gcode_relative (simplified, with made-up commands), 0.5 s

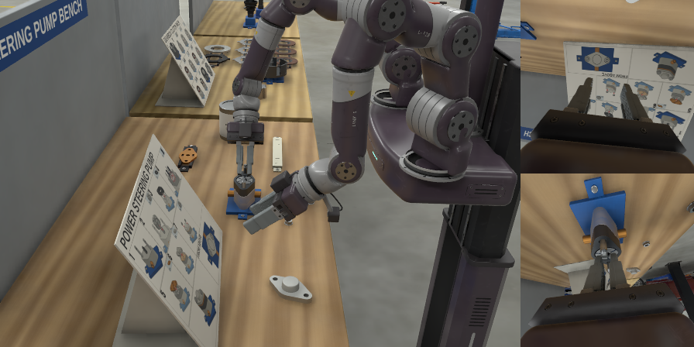R 451 -70 93, -1 59 -81, -100 -2 0, 14. L 414 246 149, 75 -13 -65, 17 99 0, 52. Base. Camera 394 1160 729, 1 -89 -46, -100 -3 2

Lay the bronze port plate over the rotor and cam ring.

T1 G91 G1 X25.3 Y-20.6 Z29.5 A2.3 B-0.1 C-24.8 S14.1
